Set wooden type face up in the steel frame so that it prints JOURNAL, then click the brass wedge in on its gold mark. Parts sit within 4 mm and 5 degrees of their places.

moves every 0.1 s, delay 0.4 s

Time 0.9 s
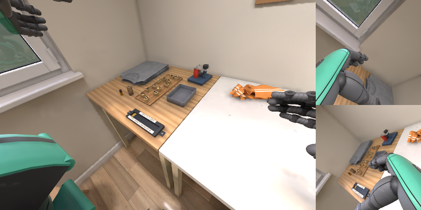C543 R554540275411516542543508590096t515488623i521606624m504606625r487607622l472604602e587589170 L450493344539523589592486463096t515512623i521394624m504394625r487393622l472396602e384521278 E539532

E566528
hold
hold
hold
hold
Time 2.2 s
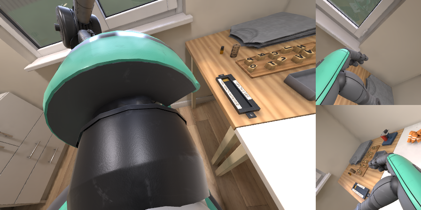C550 R572537236454516587589508545096t515488623i521606624m504606625r487607622l472604602e534587132 L532490353585523547550486415096t515512623i521394624m504394625r487393622l472396602e439518341 E576548

E371513
E384512
E412509
hold
hold
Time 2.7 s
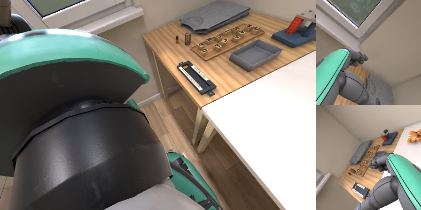C559 R563535268420516558559508580096t515488623i521606624m504606625r487607622l472604602e575584158 L474487355555523580583486446096t515512623i521394624m504394625r487393622l472396602e397515302 E550551

hold
hold
hold
hold
hold
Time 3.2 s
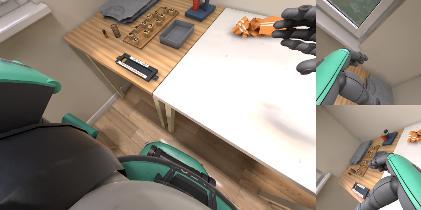C565 R545533289405516525526508596096t515488623i521606624m504606625r487607622l472604602e597582191 L431486338523523595597486480096t515512623i521394624m504394625r487393622l472396602e378514261 E528553

R500499500e502497498 L500499500
R500495499e509484492 L499495499e499497502
R499488499e510475489 L499489498e498492503
R499482498501500500500e505472491 L499482497501500500500e498485504
R499478498e501472494 L499478498e498480505
R499475499e502471497 L499475499e499479509
R500473500500500500500e503470499 L500474500e499479511
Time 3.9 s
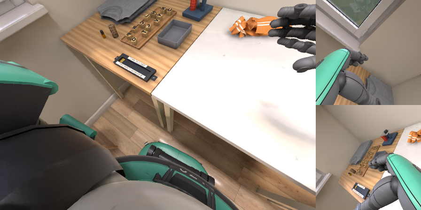C565 R545533289404516524526508596096t515488623i521606624m504606625r487607622l472604602e600578189 L431485338522523595597486480096t515512623i521394624m504394625r487393622l472396602e378514261 E528553

R500477500e501473497 L500477500e499480508
R500481500e498476496 L500480500e499480504
R500481500e498476496 L501481500e499480504
R500479500e499475497 L500479500e499480505
R500481500e498476497 L500480500e499480504
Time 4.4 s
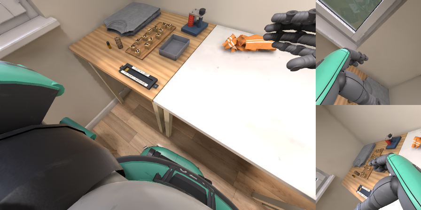C562 R548533294405516525526507596096t515488623i521606624m504606625r487607622l472604602e604576192 L433486343523523595597487480096t515512623i521394624m504394625r487393622l472396602e380516271 E528553

R500480500e498476497 L500480500e500481504
R500479500e499476497 L501480500e500481505
R500479500e500475498 L501479501e501481506
R500481500e499477498 L501481501e500482504
R500482501e499478498 L500481501e500483504
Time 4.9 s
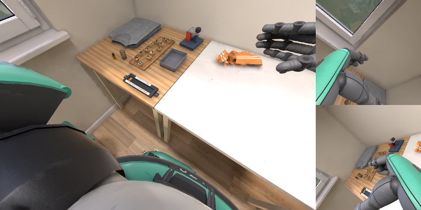C559 R550535298405516525527507596096t515488623i521606624m504606625r487607622l472604602e605576195 L436488348523523595597487480096t515512623i521394624m504394625r487393622l472396602e382518279 E528553

R500481501e499477498 L500480501e501483506
R500480500e500476498 L500480501e501482505
R500481500e500477497 L501482500e501482503
R501482500e500477498 L501482500e501483503
R501483500e500477497 L501482501e501482502
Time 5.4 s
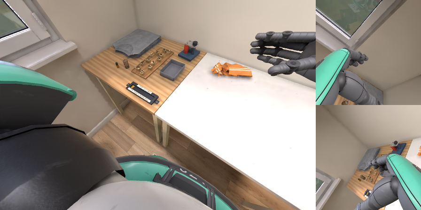C557 R553537303405516526527507596096t515488623i521606624m504606625r487607622l472604602e607576198 L439489352523523595597486479096t515512623i521394624m504394625r487393622l472396602e385521286 E528553

R500486501499500500500e499479496 L501486501499500500500e498480496
R500492501e498483496 L500491501e497482493
Re499491497 L500497501
hold
hold
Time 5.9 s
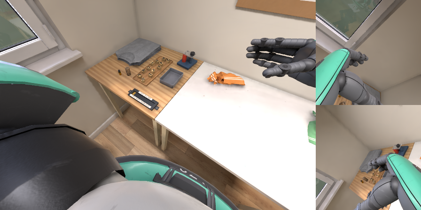C556 R554538306405516526527507596096t515488623i521606624m504606625r487607622l472604602e608575199 L441491356523523595597486479096t515512623i521394624m504394625r487393622l472396602e386523290 E528553

hold
hold
B500500501
B500501506
B501502514
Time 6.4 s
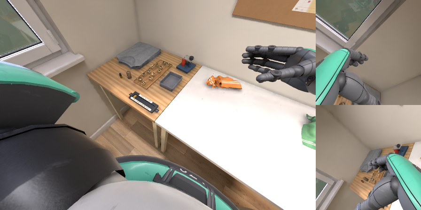C555 R555541307405516526527508596096t515488623i521606624m504606625r487607622l472604602e608576199 L441493357523524594597486479096t515512623i521394624m504394625r487393622l472396602e386524289 E528553

B502504523
B502506531
B502507539
B503508547
B503510555
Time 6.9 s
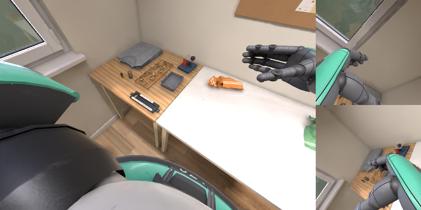C555 R555541307405516526527508596096t515488623i521606624m504606625r487607622l472604602e608576201 L441493357523523594597486479096t515512623i521394624m504394625r487393622l472396602e385524289 E528553

B503511561
B504512567
B504513572
B504514576
B504514579
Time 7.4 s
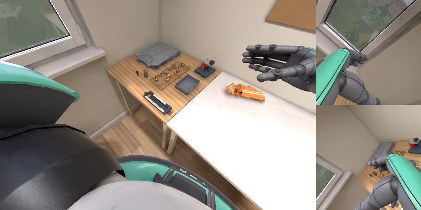C555 R555541307405516526527508596096t515488623i521606624m504606625r487607622l472604602e608576202 L441493357523523594597486479096t515512623i521394624m504394625r487393622l472396602e384524287 E528553

B505514582
B505514584
B505515584
B504515584
B504515582
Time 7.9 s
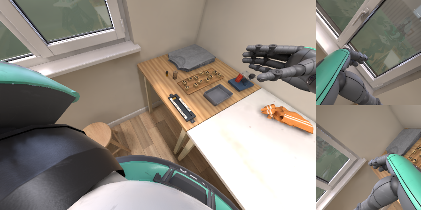C555 R555541307405517526527508596096t515488623i521606624m504606625r487607622l472604602e609576203 L441493357523524594597486479096t515512623i521394624m504394625r487393622l472396602e384524286 E528553

B504514580
B504514577
B504513573
B504512567
B504511562
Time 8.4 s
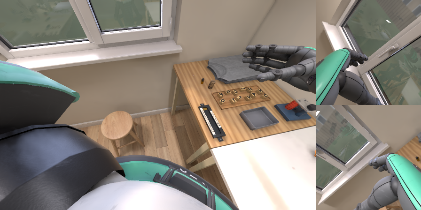C555 R555541307405517526527508596096t515488623i521606624m504606625r487607622l472604602e609576203 L441493357523524594597486479096t515512623i521394624m504394625r487393622l472396602e384524287 E528553

B503510556
B503508549
B502507540
B502506532
B502504524
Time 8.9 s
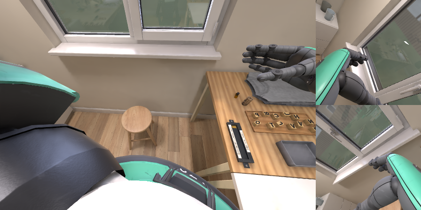C555 R555541307405517526527508596096t515488623i521606624m504606625r487607622l472604602e609576201 L441493357523524594597486479096t515512623i521394624m504394625r487393622l472396602e385524288 E528553

B501502516
B501501508
R501500499 B506500505
B515497509
B523495515
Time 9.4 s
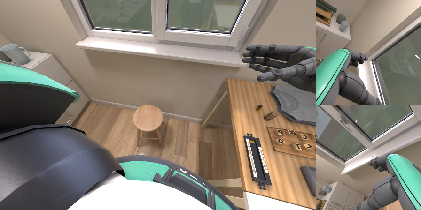C555 R555541307405517526527508596096t515488623i521606624m504606625r487607622l472604602e609576199 L441493357523523594597486479096t515512623i521394624m504394625r487393622l472396602e386524289 E528553

B526495517
B522496514
B513497508
hold
hold
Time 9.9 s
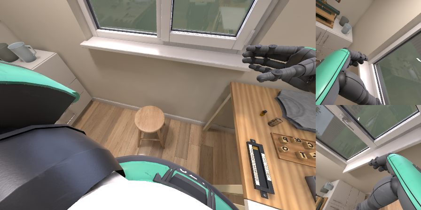C555 R555540307405517526527507596096t515488623i521606624m504606625r487607622l472604602e610576202 L441493357523523594597486479096t515512623i521394624m504394625r487393622l472396602e387524291 E528553

hold
hold
hold
hold
hold
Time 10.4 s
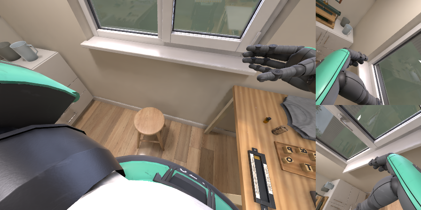C555 R555541307405517526527507596096t515488623i521606624m504606625r487607622l472604602e609576200 L441493357523523594597486479096t515512623i521394624m504394625r487393622l472396602e387524290 E528553

hold
hold
hold
E496500
E481498
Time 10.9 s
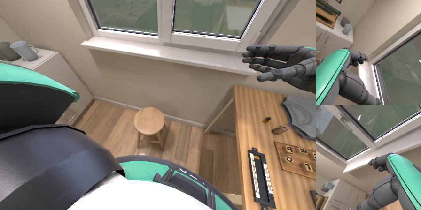C555 R555541307405516526527508596096t515488623i521606624m504606625r487607622l472604602e608576199 L441493357523524594597486479096t515512623i521394624m504394625r487393622l472396602e386524289 E528553

E455494
E423489
E392485
E367482
E350479
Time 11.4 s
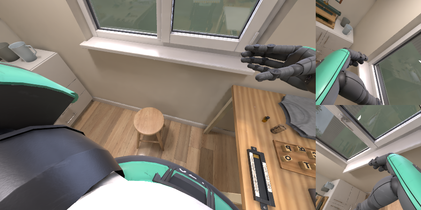C555 R552541309404516522524508597096t515488623i521606624m504606625r487607622l472604602e610576203 L436493354520524595598486483096t515512623i521394624m504394625r487393622l472396602e384524285 E526553

E342478
E345478
E357480
E379483
E408487
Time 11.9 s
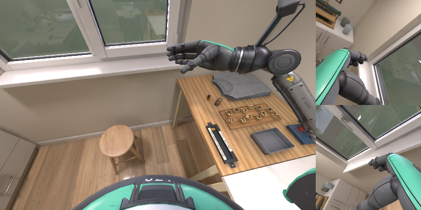C550 R497542323409516462462508592096t515488623i521606624m504606625r487607622l472604602e606578271 L377495293460523589589486543096t515512623i521394624m504394625r487393622l472396602e375525206 E490548

E443492
hold
hold
hold
hold
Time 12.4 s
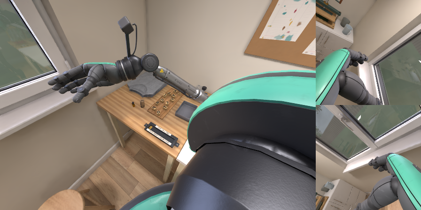C544 R440544300453517413413508548096t515488623i521606624m504606625r487607622l472604602e557580327 L365497201413523544542486590096t515512623i521394624m504394625r487393622l472396602e418528132 E451542

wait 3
Ri499500500m500496500
Ri497500500m500476497r500484501l500495502
Ri496500500m501450480r500456492l502471507
Ri495500500m502446456r502439465l506443491
Rm502467457r503454448l507443463
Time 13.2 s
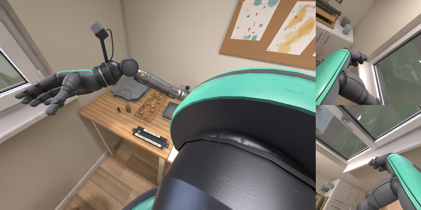C543 R436545296459517410410508543096t515488623i521606624m504605625r487607622l472604602e551580331 L367497192411523539536486592096t515512623i521394624m504394625r487393622l472396602e424528127 E448542

Rm501489475l504469455
Rl500493469
Rm500499495l500500490
Rr500501496l501501495
Rr500501496
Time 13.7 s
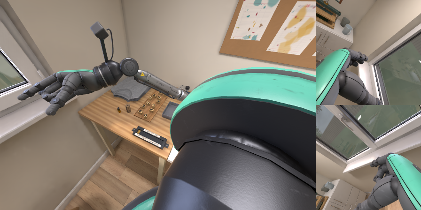C543 R436545296459516410410508543072t515488623i515605624m506544579r490540574l479538573e551580331 L367497192411523539536486592096t515512623i521394624m504394625r487393622l472396602e424528127 E448542

Rr500500498l501500498e502496503
Rr500500499e508484509
R500499499e512474513
Re513470513
R500500499500499500500e511471512
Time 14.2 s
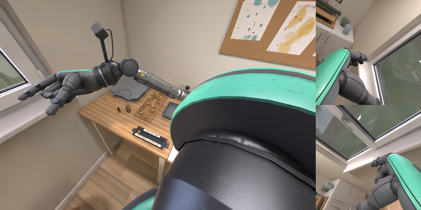C543 R436545296459516410410508543072t515488623i515605624m506543574r490540567l479539560e551579331 L367497192411523539536486592096t515512623i521394624m504394625r487393622l472396602e424528127 E448542

R500500499l500501500e509472511
R499498500499500500500t500504501i500490502e506479508
R498495500494501500500t500510502i500484502e501492503
R495490501488501500500t500511501i500484501e497504500
R492485503481501500500t500513500i500489500
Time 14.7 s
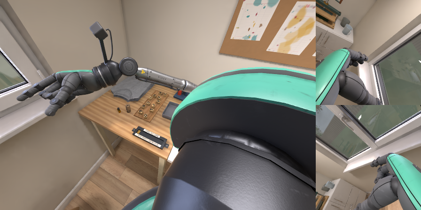C543 R435545296459516410410508542072t515488623i515605624m506543574r490540566l479539560e556565338 L367497192411523539536486592096t515512623i521394624m504394625r487393622l472396602e424528127 E448542

R489480506475502500500t500510500i500489500
R487478511468503500500t500511500i500489500
R485476516463504499500t500512500i500496500
R483477523459504498500t500510500i500495500
R483480529457504498500t500500499i500495500
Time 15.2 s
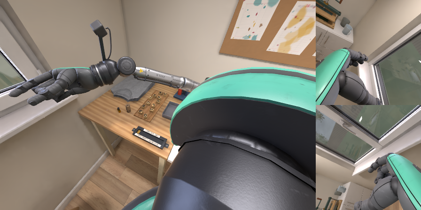C543 R432538297457493410411519541045t515504625i515584626m506543574r490540566l479539559e554567338 L367497192411523539536486592096t515512623i521394624m504394625r487393622l472396602e424528127 E448542

R483485535457505498500t501515498i502478496m500500498r500500498l500500499
R484491540457505498500t500502500i500499500m500500501r499500500l500499500
R486497544457506498500t499502500m500500501r500500501
R488503547456507498500r500500501l500500501
R490509550457507499500t500499500
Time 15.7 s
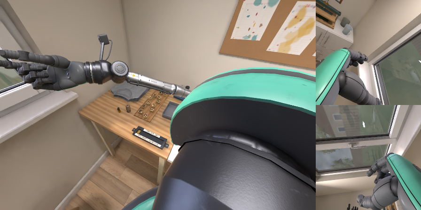C543 R423525312450436442414547522025t515517624i516570625m506543573r490540566l479539559e547574336 L367497192411524539536486592096t515512623i521394624m504394625r487393622l472396602e424528127 E448542

R491517551457507499500
R492526547457506498500i500501500
R494534541457504497500
R498540537457503497500
R503544533457504498500e503508494
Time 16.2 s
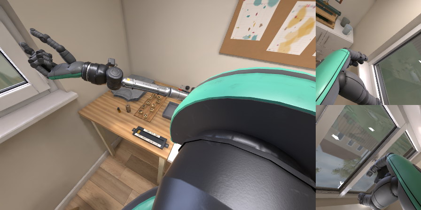C543 R416527340445417510417554490025t515519624i515574626m506543574r490540566l479539560e544575336 L367497192411523539536486592096t515512623i521394624m504394625r487393622l472396602e424528127 E448542

R509546531457506499500e505510492
R514547530457509500500
R519547529458511501500
R523547527459514501500
R525547526460517502500
